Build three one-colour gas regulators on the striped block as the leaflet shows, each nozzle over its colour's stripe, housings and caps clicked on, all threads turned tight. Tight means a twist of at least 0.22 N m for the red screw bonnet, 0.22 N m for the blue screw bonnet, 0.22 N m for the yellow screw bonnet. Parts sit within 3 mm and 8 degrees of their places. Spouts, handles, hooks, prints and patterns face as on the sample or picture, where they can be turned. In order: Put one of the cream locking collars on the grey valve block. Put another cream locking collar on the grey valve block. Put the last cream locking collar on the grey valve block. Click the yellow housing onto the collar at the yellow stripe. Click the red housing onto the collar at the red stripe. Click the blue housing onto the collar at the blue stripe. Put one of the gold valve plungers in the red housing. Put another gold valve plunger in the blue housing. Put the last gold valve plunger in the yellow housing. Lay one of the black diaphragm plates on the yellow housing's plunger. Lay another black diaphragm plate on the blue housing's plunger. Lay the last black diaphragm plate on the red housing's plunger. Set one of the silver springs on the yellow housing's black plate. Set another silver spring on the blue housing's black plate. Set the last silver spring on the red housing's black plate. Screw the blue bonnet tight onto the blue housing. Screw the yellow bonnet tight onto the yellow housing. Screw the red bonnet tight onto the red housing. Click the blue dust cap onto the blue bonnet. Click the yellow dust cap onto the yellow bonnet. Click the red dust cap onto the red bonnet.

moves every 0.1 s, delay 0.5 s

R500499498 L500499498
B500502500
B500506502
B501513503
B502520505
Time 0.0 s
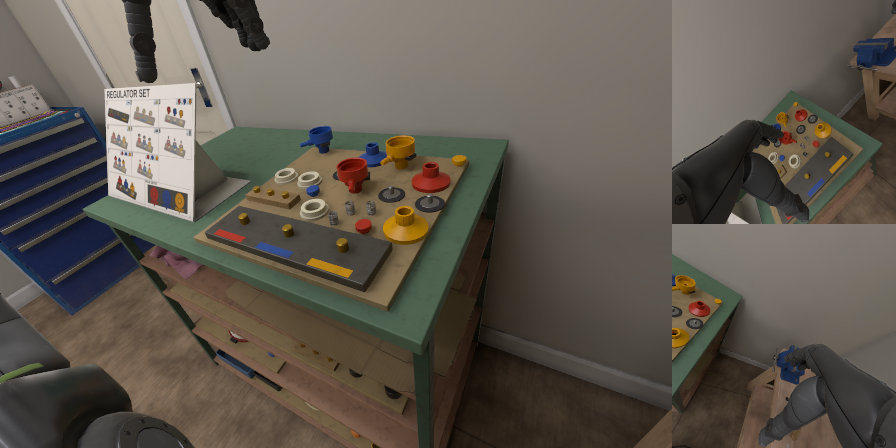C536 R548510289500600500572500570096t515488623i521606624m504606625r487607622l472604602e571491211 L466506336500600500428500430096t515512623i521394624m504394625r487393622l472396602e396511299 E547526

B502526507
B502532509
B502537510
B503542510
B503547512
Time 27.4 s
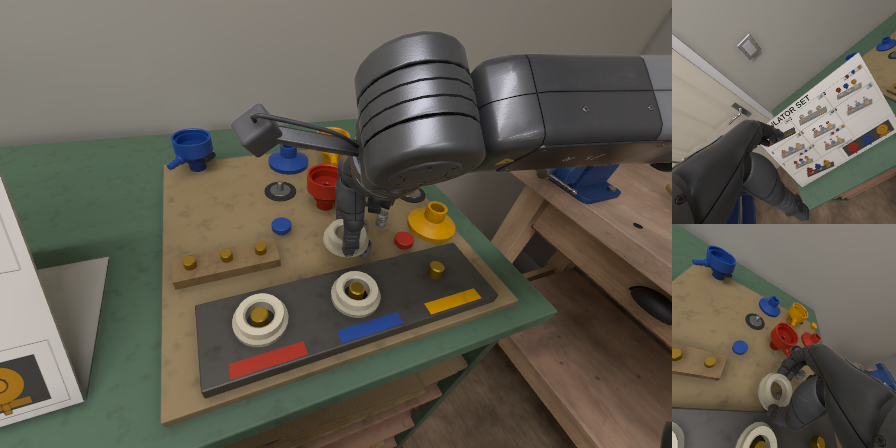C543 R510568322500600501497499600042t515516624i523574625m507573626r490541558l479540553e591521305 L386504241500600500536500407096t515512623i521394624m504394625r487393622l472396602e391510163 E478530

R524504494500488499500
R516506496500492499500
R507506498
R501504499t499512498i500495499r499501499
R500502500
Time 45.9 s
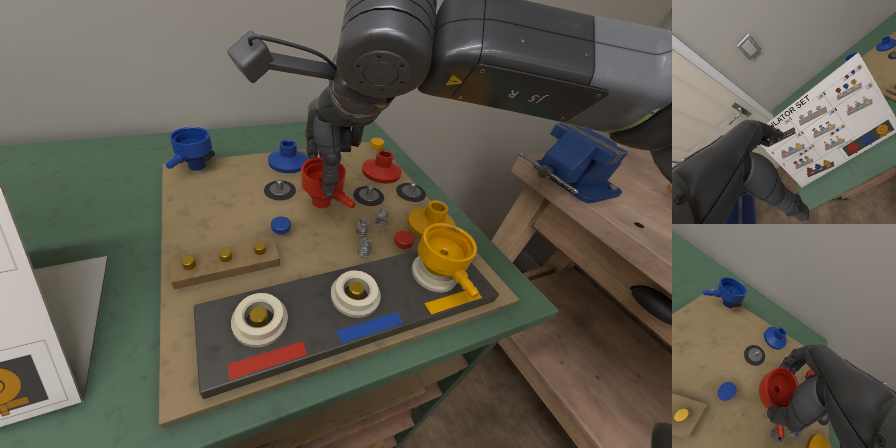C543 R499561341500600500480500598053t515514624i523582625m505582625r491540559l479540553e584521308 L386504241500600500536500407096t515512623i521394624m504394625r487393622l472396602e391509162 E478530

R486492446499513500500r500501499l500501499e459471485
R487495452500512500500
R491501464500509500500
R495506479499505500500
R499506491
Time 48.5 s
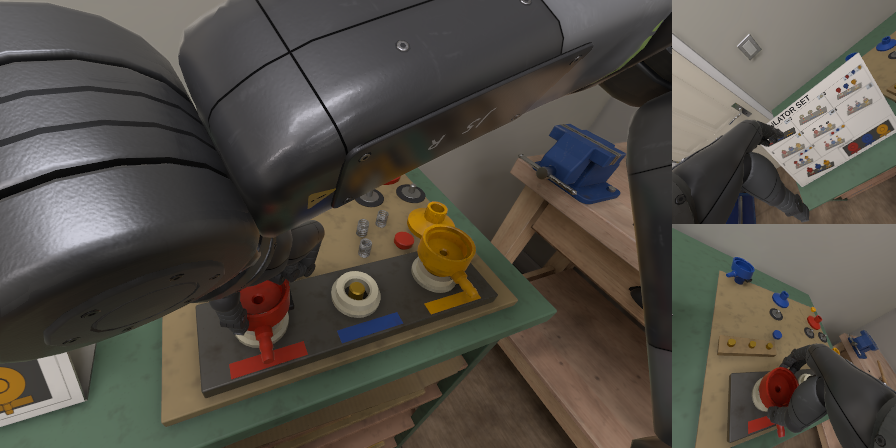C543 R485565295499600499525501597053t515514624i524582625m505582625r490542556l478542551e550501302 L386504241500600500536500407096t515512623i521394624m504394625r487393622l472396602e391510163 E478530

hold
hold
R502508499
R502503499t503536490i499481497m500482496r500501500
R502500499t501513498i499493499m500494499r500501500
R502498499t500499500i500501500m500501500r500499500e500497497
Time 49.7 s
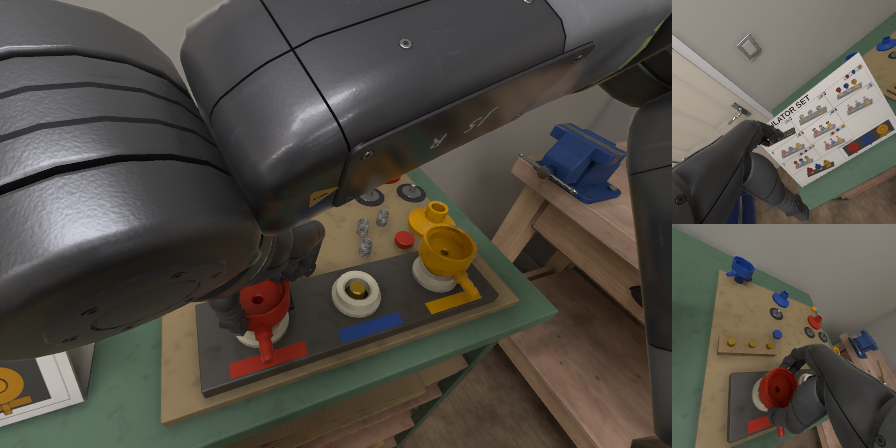C543 R485565294499600499525502597055t515512624i524583625m505583625r490543556l478542551e550501302 L386504241500600500536500407096t515512623i521394624m504394625r487393622l472396602e392509163 E478530

R501499500t500495500i500504500m501505500l501499503
R501498500i500498500m501499500r500500503l501499506
R501494500t500501500i500496500m500497500r500500502l500499504
R501489500r500500502l500499504
R501484500r500500502
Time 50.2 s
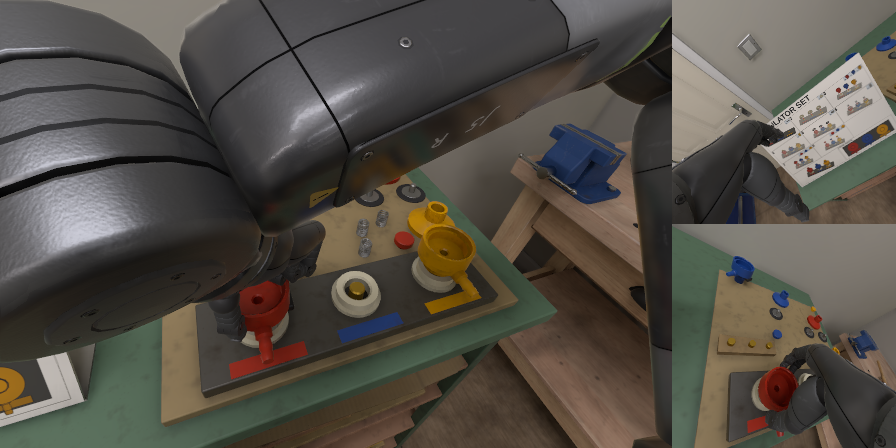C543 R485565294499600499525501597069t515506624i523590625m505590625r490541557l478541551e550501302 L386504241500600500536500407096t515512623i521394624m504394625r487393622l472396602e391510163 E478530

R500481501r500500502
R495483511500498500500r500500502
R489486523500495500500
R483492535500493500500
R479497543500491500500e497511509
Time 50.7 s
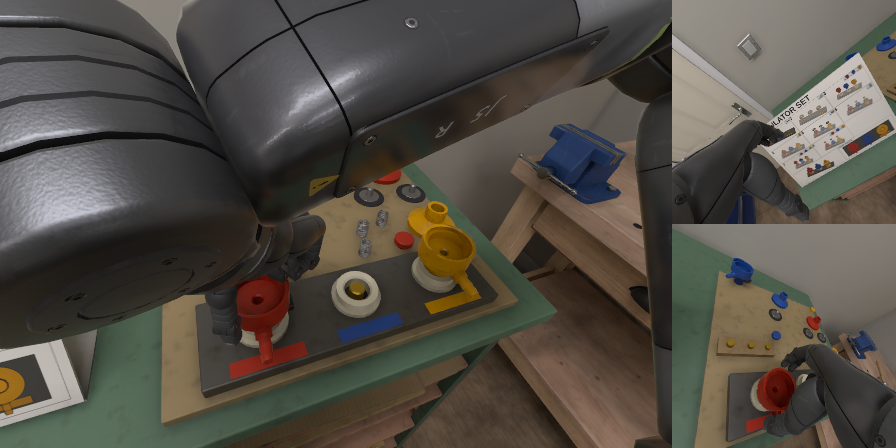C543 R485563295499600499525501597076t515501624i523592625m506593625r490540563l479539558e551500301 L386504241500600500536500407096t515512623i521394624m504394625r487393622l472396602e391510163 E478530

R476500547501491500500
R476500548501491500500
R476500547501492501500
R476500547501492501500
R476500547501492501500
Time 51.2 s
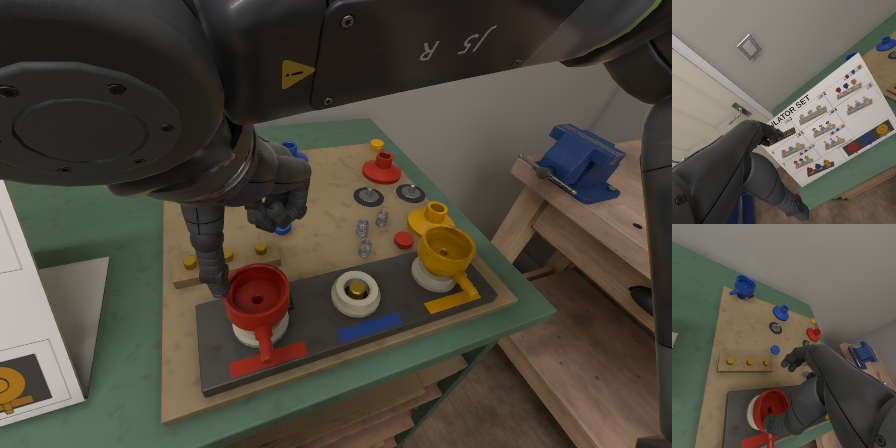C543 R481555303499600499519502598076t515501624i523592625m506592625r490540566l479539559e552501302 L386504241500600500536500407096t515512623i521394624m504394625r487393622l472396602e391510163 E478530

R475500547501492500500
R475500547501492501500
R475501547501491501500
R476501548501491501500
R476501547502492501500
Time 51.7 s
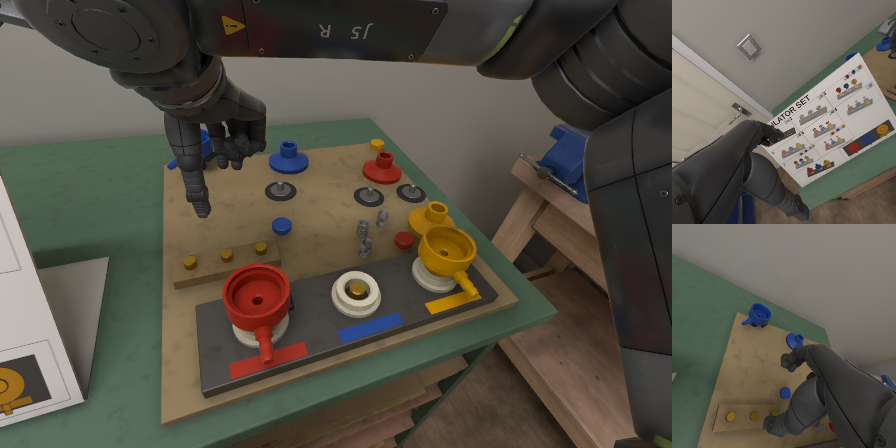C543 R468555327500600498504502600076t515501624i523592625m506592625r490540566l479539559e547508307 L386504241500600500536500407096t515512623i521394624m504394625r487393622l472396602e391510163 E478530

R476503545502491501500
R477506542501491500500
R483512531501492500500
R490517517501495501500
R497514507
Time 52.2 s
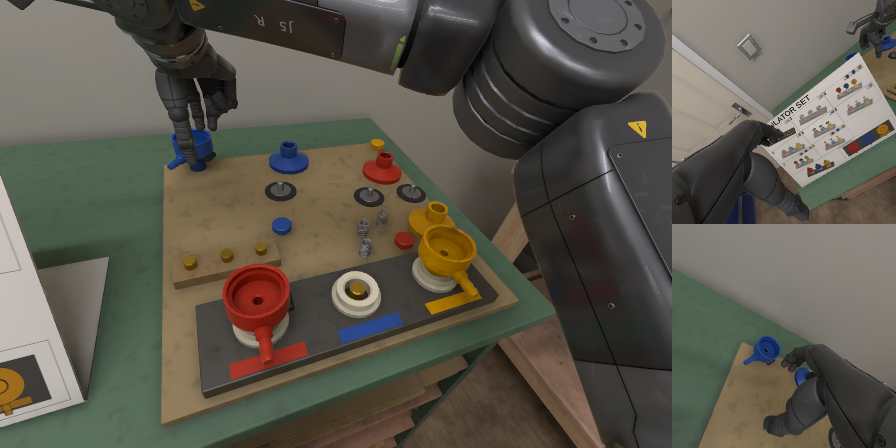C543 R455556352500600498489502599076t515501624i523592625m506592625r490540566l479539559e535517310 L386504241500600500536500407096t515512623i521394624m504394625r487393622l472396602e392510162 E478530

R500508502501499501500
R501503499
hold
hold
hold
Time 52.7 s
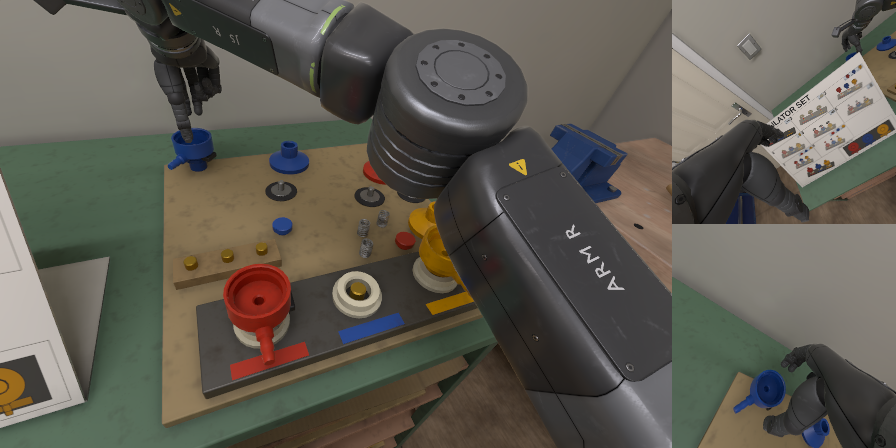C543 R446561370501600499476501597076t515501624i523592625m506592625r490540566l479539559e521526309 L386504241500600500536500407096t515512623i521394624m504394625r487393622l472396602e392510162 E478530

hold
R501504499
R500510499t500504500i500497500m500497500
R500513499t500506500i500495500m500495500
R501511499t500506500i501495500m500495500
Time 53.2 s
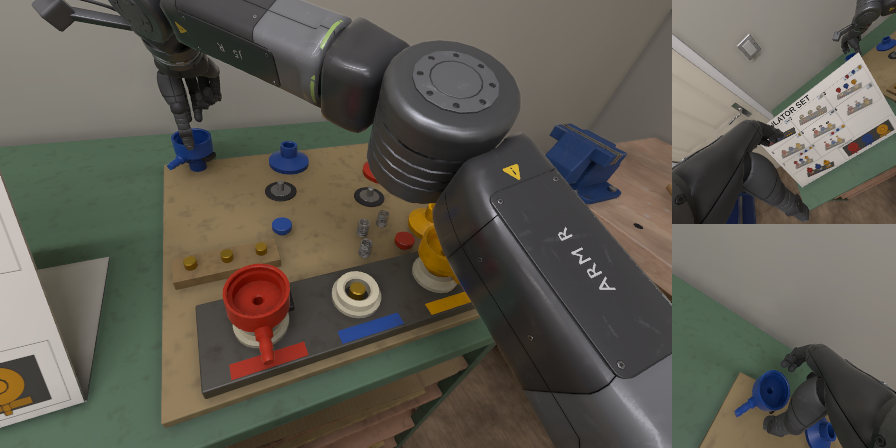C543 R445564371500600500475500597076t515501624i523592625m506592625r490540566l479539559e521527309 L386504241500600500536500407096t515512623i521394624m504394625r487393622l472396602e392510162 E478530

R501506499t500506500i501495500m500495500
Rt500505500i500495500m500495500
R501499499t500505500i500495500m500495500
Rt500505500i500495500m500495500
Rt500499500i499500500m500495500
Rt501509500i499496500m500497500
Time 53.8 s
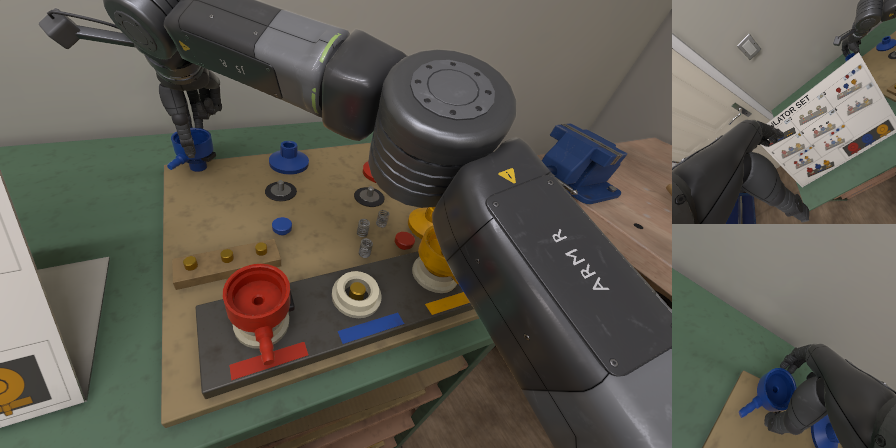C543 R445569371500600500475500597066t515506624i523587625m506588625r490540566l479539559e522529310 L386504241500600500536500407096t515512623i521394624m504394625r487393622l472396602e392510162 E478530

Rt502528496i499487499m500489498r500500498l500500498
Rt504544488i499479497m500482495r500500497l501500497
Rt504546485i498476496m500478494
R501496499t504546484i498474495m500476493r500500497l501501497
R501490499i497473495r500500497
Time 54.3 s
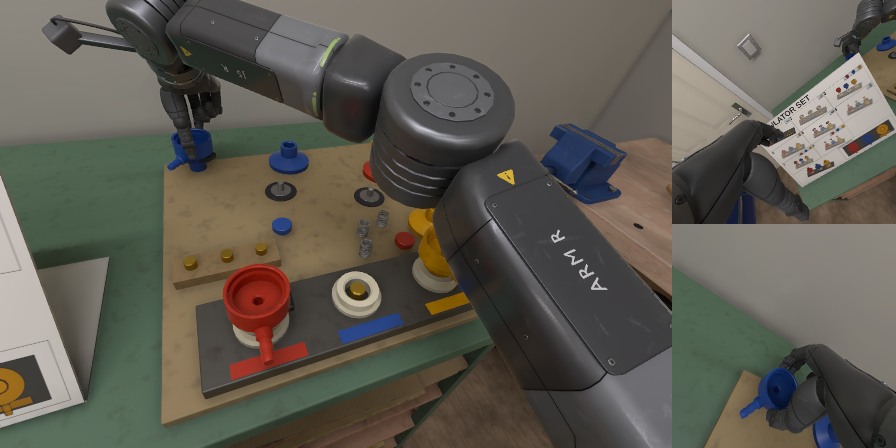C543 R445569371500600500475500597057t515510624i524583625m506582625r490540566l479539559e522530310 L386504241500600500536500407096t515512623i521394624m504394625r487393622l472396602e392510162 E478530

R507484494500498500500l500500498
R516481485500495500500r500500497l500500498
R528482475500492501500
R537486466500489501500r500501497l500501498e559482509 Le500500501
R542490461500488500500
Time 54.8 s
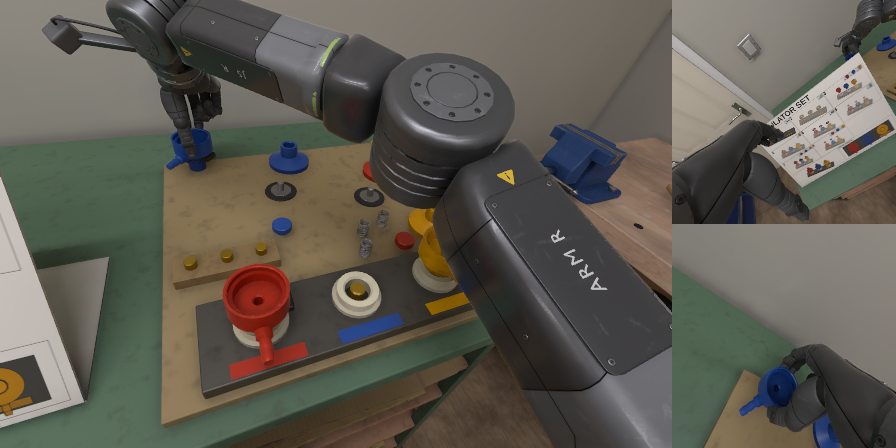C543 R445569371500600500475500597053t515514624i524582625m506582625r490540563l479539556e522530310 L386504241500600500536500407096t515512623i521394624m504394625r487393622l472396602e392510162 E478530

R542493459500488500500
R541493459499488500500r499501499l500501499
R542493459499489500500
R542493459499489500500
R542493458499488500500r500501499
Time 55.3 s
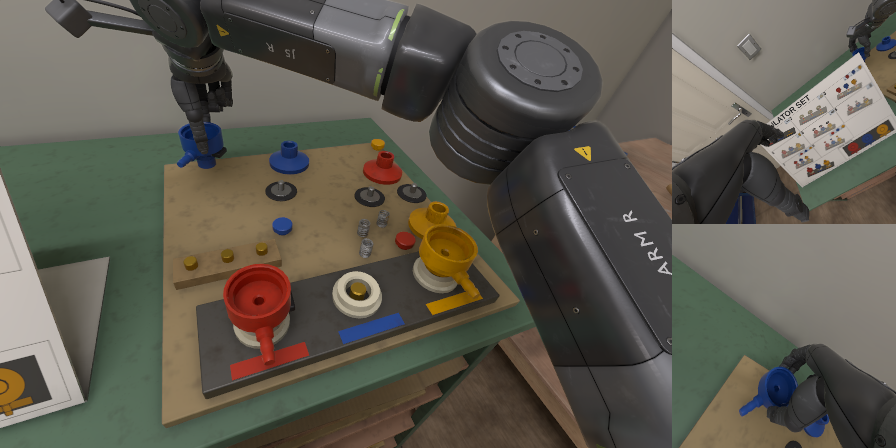C543 R454562361500600500465500594053t515514625i524582625m506582625r491541558l479540553e539523313 L386504241500600500536500407096t515512623i521394624m504394625r487393622l472396602e392509162 E478530

R542493459499488499500e549502488
R543493459499488499500e546502485
R542493459499488500500e546505483
R542493459499488500500
R542494459500488500500
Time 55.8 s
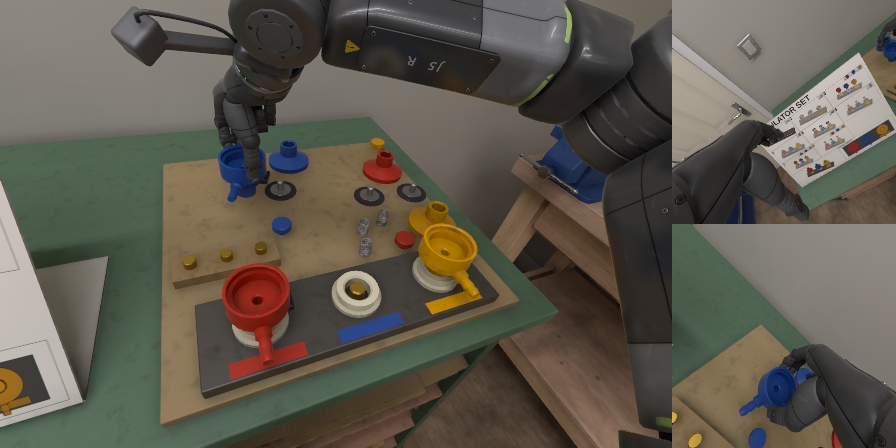C543 R475559341499600501447499585053t515514625i524582625m506582625r490542557l478541552e567520312 L386504241500600500536500407096t515512623i521394624m504394625r487393622l472396602e392509162 E478530

R542494460500487499500
R536498465499488499500
R527503474499491500500
R517506484499495500500
R507506493
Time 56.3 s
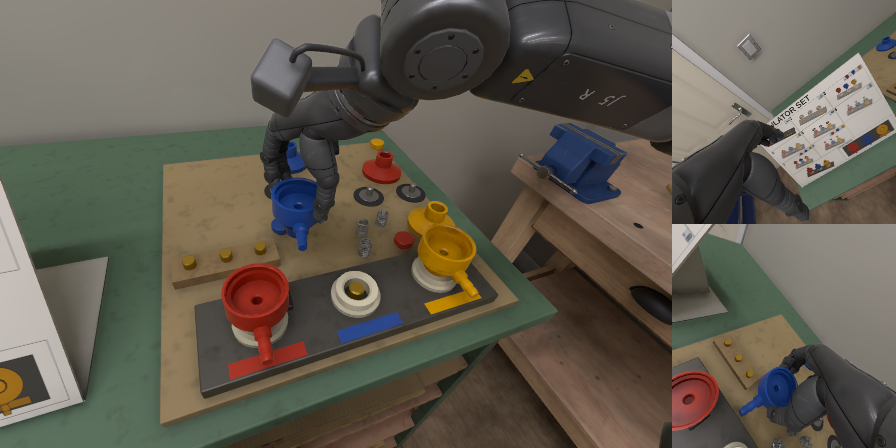C543 R496557320499600500430499572053t515514625i524582625m506582625r490543556l478541551e591523305 L386504241500600500536500407096t515512623i521394624m504394625r487393622l472396602e391510162 E478530

R501504498
hold
hold
hold
R501503500499499500500
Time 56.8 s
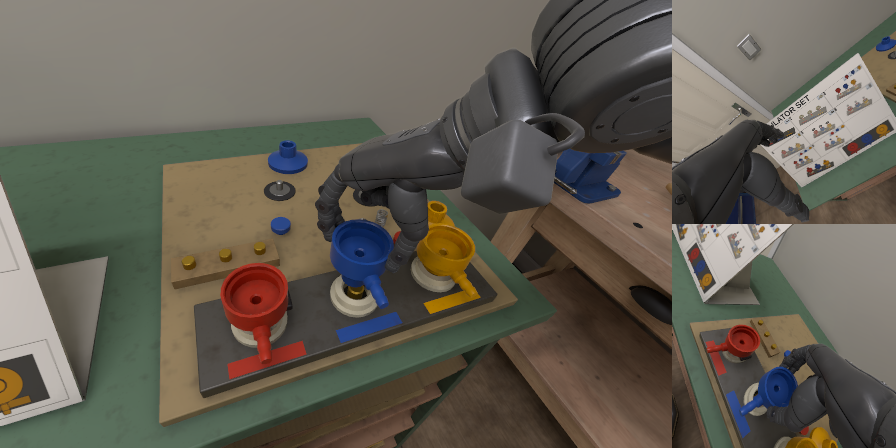C543 R511557305500600501419499559053t515514625i524582625m506582625r490543556l478541551e607530296 L386504241500600500536500407096t515512623i521394624m504394625r487393622l472396602e391510163 E478530

R502507500e503501497
R502509500
R501508500
R500509499
R501510499
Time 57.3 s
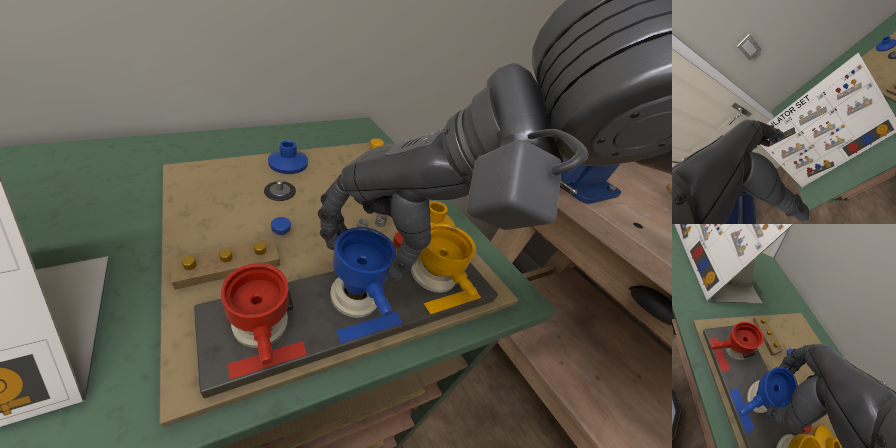C543 R512559304500600500419500559053t515514625i524582625m506582625r490543556l478541551e608531296 L386504241500600500536500407096t515512623i521394624m504394625r487393622l472396602e391510163 E478530

R501509499
R501509499
R501512499
R501515499
hold
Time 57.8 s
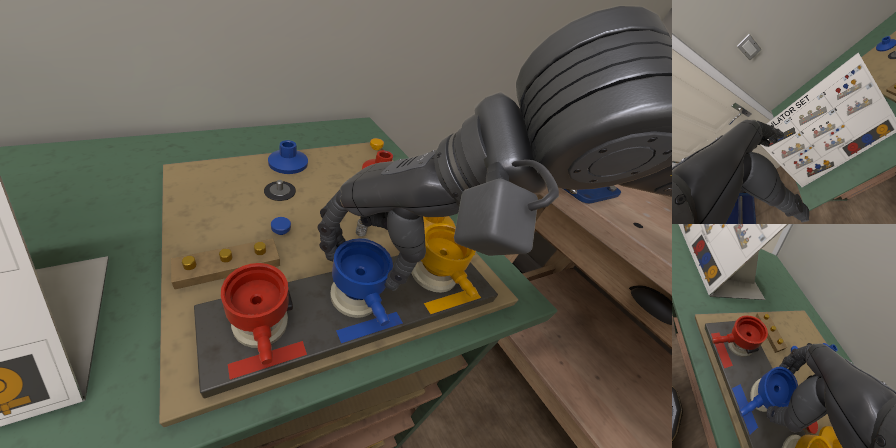C543 R512564304500600499419500558053t515514625i524582625m506582625r490543556l478541551e609532296 L386504241500600500536500407096t515512623i521394624m504394625r487393622l472396602e391509162 E478530

hold
R501508499
R501504499t504536490i499481497m500482496
R501501499t501513498i500493499m500494499
R501499498t500499500i500501500m500501500
